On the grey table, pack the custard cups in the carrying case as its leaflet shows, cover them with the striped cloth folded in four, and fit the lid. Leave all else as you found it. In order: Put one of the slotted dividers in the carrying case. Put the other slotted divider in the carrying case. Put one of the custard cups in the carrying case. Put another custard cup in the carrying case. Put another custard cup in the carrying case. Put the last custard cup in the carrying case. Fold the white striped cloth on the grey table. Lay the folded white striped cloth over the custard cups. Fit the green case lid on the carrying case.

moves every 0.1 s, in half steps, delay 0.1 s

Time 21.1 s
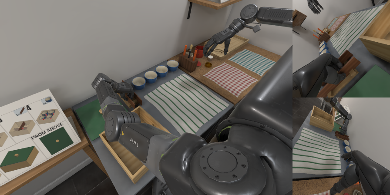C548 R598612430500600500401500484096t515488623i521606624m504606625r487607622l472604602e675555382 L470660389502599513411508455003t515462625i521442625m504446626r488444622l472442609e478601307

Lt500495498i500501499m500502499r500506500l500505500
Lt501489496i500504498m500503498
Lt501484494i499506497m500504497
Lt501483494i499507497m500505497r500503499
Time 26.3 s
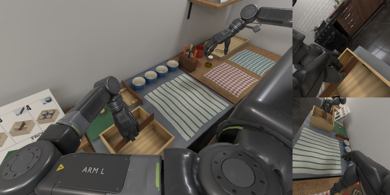C548 R599612430500600500401500484096t515488623i521606624m504606625r487607622l472604602e675555382 L478635315510600502450503587000t515460625i521444625m504447625r487451621l472449609e447573266

L500514497
L500524497
L500534497
L498542499
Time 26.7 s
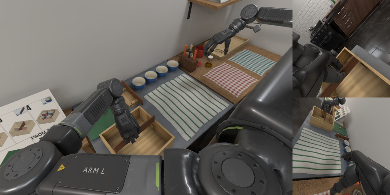C548 R599612430500600500401500484096t515488623i521606624m504606625r487607622l472604602e675555382 L478638315507600504453500588000t515460625i521444625m504447625r487451621l472449609e447574266

L498542499
L498538499t498486495
L500534497
L500534497
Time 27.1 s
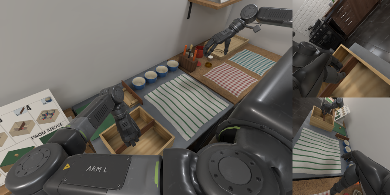C548 R599612430500600500401500484096t515488623i521606624m504606625r487607622l472604602e675555382 L478647315507600504453500588000t515460625i521444625m504447625r487451621l472449609e448578267

L498540499
L498546499
L498546499e506514509
L500538497
